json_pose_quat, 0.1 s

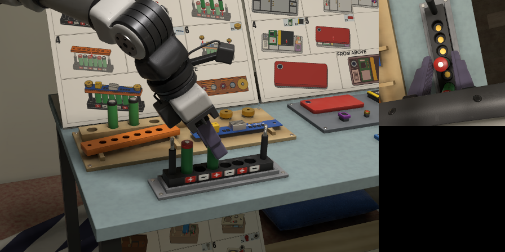R 735 -76 65, 49 -9 -86, -20 -98 -1, 28. Base. Camera 297 -695 438, 49 77 -41, 85 -53 1
{"arm": {"position": [0.735, -0.076, 0.065], "rotation": [0.022, 0.961, -0.098, 0.259], "gripper": 0.028}, "base": [0.000, 0.000, 0.000]}

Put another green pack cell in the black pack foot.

{"arm": {"gripper": 0.034}, "base": [0.000, 0.000, -0.001]}
